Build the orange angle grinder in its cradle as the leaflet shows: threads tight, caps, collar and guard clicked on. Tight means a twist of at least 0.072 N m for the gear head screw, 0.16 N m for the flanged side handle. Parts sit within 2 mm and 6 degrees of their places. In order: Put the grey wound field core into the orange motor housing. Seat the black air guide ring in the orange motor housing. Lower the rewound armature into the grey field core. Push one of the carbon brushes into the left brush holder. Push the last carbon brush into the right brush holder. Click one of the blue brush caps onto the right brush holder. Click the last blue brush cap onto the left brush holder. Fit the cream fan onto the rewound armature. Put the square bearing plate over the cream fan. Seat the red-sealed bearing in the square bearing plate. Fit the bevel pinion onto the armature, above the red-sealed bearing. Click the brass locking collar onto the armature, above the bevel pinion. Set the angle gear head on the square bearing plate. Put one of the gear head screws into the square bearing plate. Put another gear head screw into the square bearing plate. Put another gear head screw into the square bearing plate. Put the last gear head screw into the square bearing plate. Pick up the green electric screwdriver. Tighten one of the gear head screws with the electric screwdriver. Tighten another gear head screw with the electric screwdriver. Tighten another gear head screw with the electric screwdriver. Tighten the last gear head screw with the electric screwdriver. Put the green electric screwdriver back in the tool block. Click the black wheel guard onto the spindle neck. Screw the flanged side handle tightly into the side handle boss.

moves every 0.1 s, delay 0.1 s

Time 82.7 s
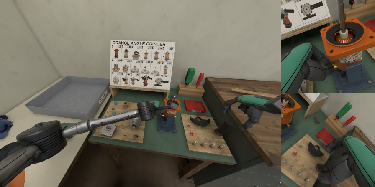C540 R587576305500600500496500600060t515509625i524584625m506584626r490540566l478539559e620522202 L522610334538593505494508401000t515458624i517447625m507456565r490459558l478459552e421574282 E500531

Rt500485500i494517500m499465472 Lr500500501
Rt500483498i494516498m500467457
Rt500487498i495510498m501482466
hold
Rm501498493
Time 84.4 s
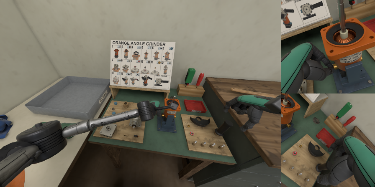C540 R587576305500600500496500600045t515505624i515587625m506544574r490540566l478539559e620522202 L522610334538593505494508401000t515458624i517447625m507456566r490458559l479459554e421574282 E500531

Rt500514500i500487500
Ri500488500
Rt500509500i500488500
Rt500509500i500489500
Rt500509500i500495500
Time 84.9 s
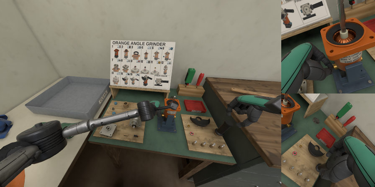C540 R587576305500600500496500600020t515521625i515568625m506544574r490540566l478539559e620522202 L522610334538593505494508401000t515458624i517447625m507456566r490458559l479459554e421574282 E500531

Rt500502500i500498500
Rt501510498i502488497m500500499r500500499l501500499
Rt500503500i500498500m500500501r500499500l501500500
Rt500506499i500495499m500500499r500500499
Rt500498500i499505501m500500501r500500501l500500501
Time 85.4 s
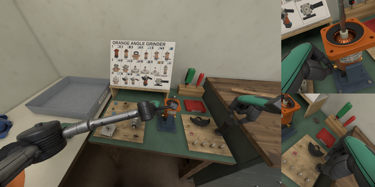C540 R587576305500600500496500600005t515531624i516559625m506544574r490540566l479539559e620522202 L522610334538593505494508401000t515458624i517447625m507456566r490458559l479459554e421574282 E500531

Rt500500501
Rt500499501
hold
Rm500500499
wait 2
R490500501498501501500 L494498500500501501500
R477500502496501502500 L485496500
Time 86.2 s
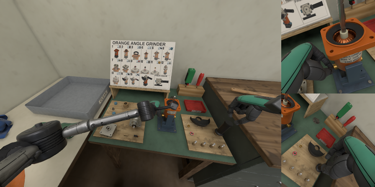C540 R586576305500600500496500600007t515531625i515562625m506544574r490540567l479539560e620522203 L522610334538593505493508401000t515458624i517447625m507456566r490458559l479459554e420574282 E500531

R462504503493502502500 L476489499500502503500t501494498i501507498
R450510504492503503500 L470480496500503507500t501493497i501508497r500500499l500500499
R443516505492503503500 L464470491500505510500t501492497i501510497m500500498r500499498e472477501
R440520504492504504500 L458464487500507512500t501491497i501511497l500499498e467471499
R438522504494504505500 L454461484500508513500t501489496i502512496m500500497r500499498e466470495
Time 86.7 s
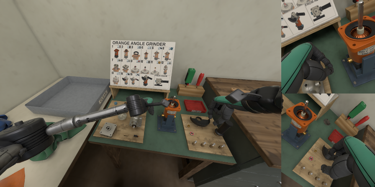C540 R565580307495599488500512599007t515531625i515562625m506544574r490540567l479539560e624530223 L509602332529596504488508401000t515458624i517448626m507456566r490458559l478459553e410568281 E500531

R438523504496504505500 L452461482499508514500m500499498r500499498l500499498e467470492
R438525503499504505500 L455464482499507513500t501496499i501504499l500500499e470472490
R438525502502504505500 L460468483499507511500m500500502r500501501l500501501
R439526502505504506500e470535544 L469475487498506509500m500501503r500501502l501501502
R440527502507505507500e466534538 L478482491498504507500m500501503r500501503l501501503
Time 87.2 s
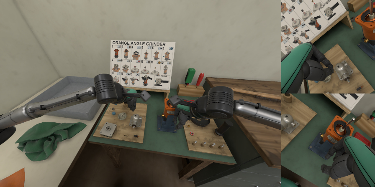C540 R532593308485597483506518598007t515531625i515562625m506544574r490540567l479539560e615551255 L484583323508600502474504404000t515459624i517448626m507455564r490457557l478459551e393553276 E500531

R441528501509504507500e463536530 L488489495499502504500m500501502
R442529501512504507500e461537523 L495495498i501504499m500500502r500501502
R447529500513504507500e463535515 Lt501496498
R455530500512503507500e468531507 Lt500496498
R470527500509502505500e479523500 Li500503499
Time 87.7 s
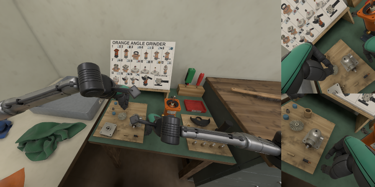C540 R500608310472596502513502599007t515531625i515562625m506544574r490540567l479539560e595570270 L478577320502600500470501405000t515459624i518448626m507456568r490459560l479460554e390550274 E500531

R485524500506501503500e489515497
R495516500
R499507500501500501500
hold
Lt501496498
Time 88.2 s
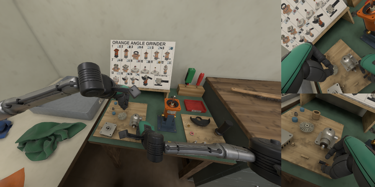C540 R490618310467594511515493599007t515531625i515562625m506544574r490540567l479539560e588577270 L478577320502600500470501405000t514460624i517449626m507456568r490459560l479460554e390550274 E500531

hold
hold
R500507500500499500500
R500513501t500504500i500499501
R500510501t500506500i500496501 Li500501499
R500503500t500506500i501495500
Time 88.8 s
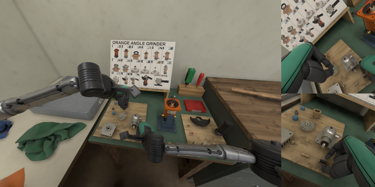C540 R491621310467594511514493599006t515532625i515562625m506544574r490540567l479539560e589578269 L478577320502600500470501405000t515461624i517449625m507456568r490459560l479460554e390550274 E500531

Rt500506500i501493500 Lt500496499
Rt500505500i501493500
Rt500506499i501493499
Rt500504498i501494498r500500499l500500499 Li500499500
Rt500509496i501491496m500500498r500500497l500500498 Lt500496498m500500501l500500501
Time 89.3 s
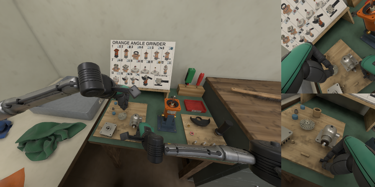C540 R491622311467594511514493599000t515538625i516556627m506544574r490540567l479539560e589578269 L478577320502600500470501405000t514462624i517451625m507456568r490459560l479460554e390550274 E500531

Rt501513495i502488495m500500497l501500497
Rm500500497r500500497 Li501499500
Rm500500497r500500497l501501497
Rm500500497r500500497
Rm500500497r500500497l500500498
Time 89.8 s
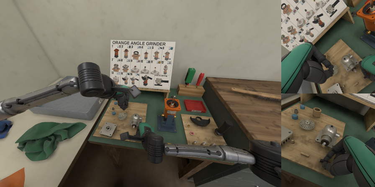C540 R491622311467594511514493599000t515539624i517555626m506544570r490540563l479540556e589578269 L478577320502600500470501405000t514462623i518451625m507456569r490459561l478460555e390550274 E500531

R500498500m500500497r500500497l500500498
R501491500 Lm500500499
R504482500499500500500t502512496m500500497r500501497l500501498
R510475499497500499500
R517471500495501498500m500500497l500501498e513483504
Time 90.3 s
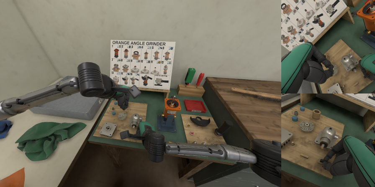C540 R491618310467594511514494599000t515539624i517555626m506544566r491540558l479540553e590577269 L478577320502600500470501405000t514462623i518451625m507456568r490459561l478460555e390550274 E500531

R525465501493501498500m500501498r499501499e518477503
R532460502492501497500e522473499 Li500498500
R538456503492501497500e526470495
R542454505492502497500r500502499e527467491
R545456507493502497500e528467486
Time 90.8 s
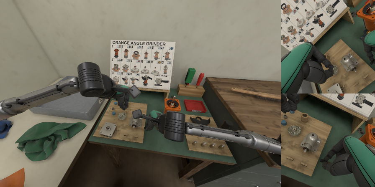C540 R506599311471596500516505599000t515539624i517555626m506545563r490542557l478541551e600565269 L478577320502600500470501405000t514462623i518451625m507456568r490459561l478460555e390550274 E500531

R547457509494501497500
R549460510496501498500 Li500498500
R551463512497502499500 Li500498500
R554468514499502499500 Li500498500
R555475516501502500500 Li500498500
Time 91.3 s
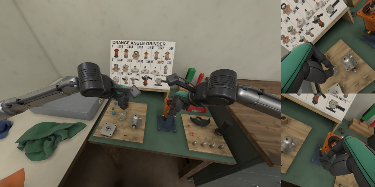C540 R532577315474596492519513597000t515539624i517555626m506545563r490543556l478541551e614549257 L478577320502600500470501405000t514462623i518451625m507456568r490459561l478460555e390550274 E500531

R555490519503502501500 Li500498500
R551509522505502501500 Li500498500
R534532520507502501500 Li500498500
R515550516509502502500t503512496 Li500498500
R499556511509502502500
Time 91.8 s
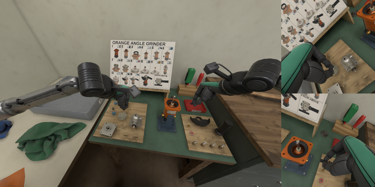C540 R557577326473596500523507597000t515539624i517555626m506545563r490543556l478541551e622539238 L478577321502600500470501405000t514462623i519451625m507456568r490459561l478460555e390550274 E500531

R490554506509501502500
R485547503509501502500
R485538501507501502500
R486527500505501502500
R488518501
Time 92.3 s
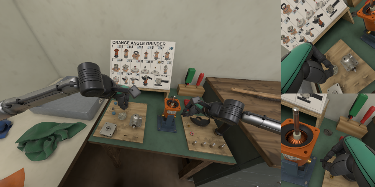C540 R554603330469594514525494597000t516539624i517555626m506545563r490543556l478541551e622546238 L478577320502600500470501405000t514462623i519451625m507456568r490459561l478460555e390550274 E500531

R492509500
hold
hold
hold
R499500500
R498500500499499500500 Li500498500
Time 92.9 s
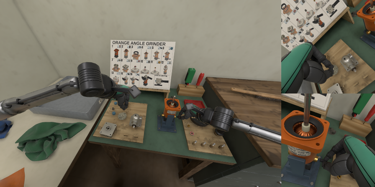C540 R551608330469593516525492596000t516539624i517555626m506545563r490543556l478541551e621550240 L478577320502600500470501405000t514462623i519451625m507456568r490459561l478460555e390550274 E500531

R496500500e500497504 Li500498500
R495499501e499499505 Li500498500
R495499501
R495500500
R495499501
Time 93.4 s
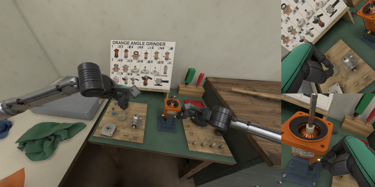C540 R549608331468594515524492597000t516539624i517555626m506545563r490543556l478541551e620550242 L478577320502600500470501405000t514462623i519451625m507456568r490459561l478460555e390550274 E500531

R495499501
R496500500 Lt500497499
R497500500
R498500500
R500500500
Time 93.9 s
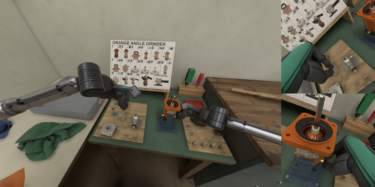C540 R547608331469594515524492597000t515539624i517555626m506545563r490543556l478541551e620551243 L478577320502600500470501405000t514462623i519451625m507456568r490459561l478460555e390550274 E500531

hold
hold
hold
hold
hold
Rt503510497i501490496
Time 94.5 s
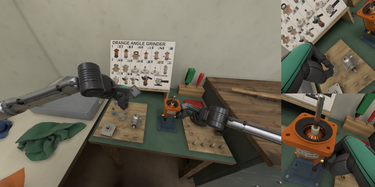C540 R547608331468594515524492597000t516539624i517555626m506545563r490543556l478541551e620551243 L478577320502600500470501405000t514462623i519451625m507456568r490459561l478460555e390550274 E500531

Rt501505499i500495499 Lt500496499
Rt500499500i501500500
Ri500501500
Rt500498500i500501500
Rt501498500i500502500
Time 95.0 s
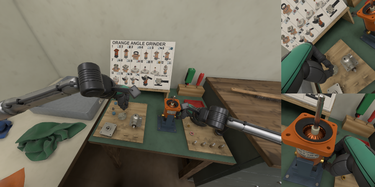C540 R547608331468594515524492597000t515537625i516557626m506545563r490543556l478541551e620551243 L478577320502600500470501405000t514462624i519451625m507456568r490459561l478460555e390550274 E500531

Rt501496500i500504500
Rt500495500i499506499m500498503r500498504l500500503
Ri499504500m500499504r500499503l500499503
Rt499499500m500499508r500498506l501498506
Rr500499504
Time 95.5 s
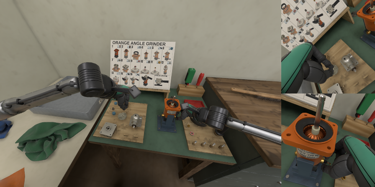C540 R547608331468594515524492597006t515532625i516562626m506543568r490541560l478540555e620551243 L478577320502600500470501405000t514462624i519451625m507456568r490459561l478460555e390550274 E500531

R504499499m500500503r500500504l500500503
R510500498i500499499m500500502r500500502l500500502
R513501498m500500502r500500502l500500502
R513501498m500500502r500500502
R508500499m500500502r500500502
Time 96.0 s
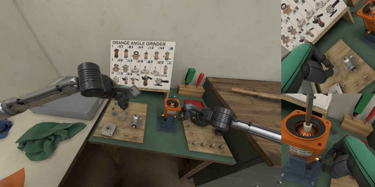C540 R551608330468594515524492597005t515532625i516561625m506543573r490541564l479539559e621549241 L478577320502600500470501405000t514462624i519450625m507456568r490459561l478460555e390550274 E500531

Rr500499501
hold
Rt500502500
Rt500506500i500496500
hold
Rt500505500i500496500
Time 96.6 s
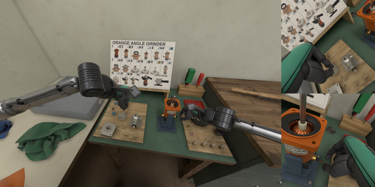C540 R552608330468594515524492597000t515536625i516560625m506543574r490540566l479539559e621548239 L478577320502600500470501405000t514462623i519450625m507456568r490459561l478460555e390550274 E500531

Rt500505500i500496500
Rt500505500i500496501
Ri500496500
R498500500t500502499
R495500501t500507498i501493498m500500499r500500499l500500499
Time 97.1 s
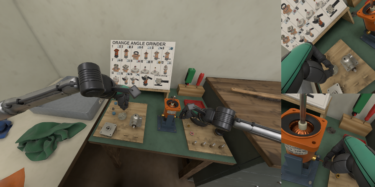C540 R552608330468594515524492597000t515542625i516554626m506543574r490540566l479539559e621548239 L478577320502600500470501405000t514462623i519450625m507456568r490459561l478460555e390550274 E500531

R492499501t501506498i501494498m500500497r500500497l500500498
R492499501l500500497
R492499501t502509497i502491497m500500497r500500497
R492499502t501511496i502490496m500500497r500500497l501501498
R495499501t501512496i502489496m500500497r500500497l501501498
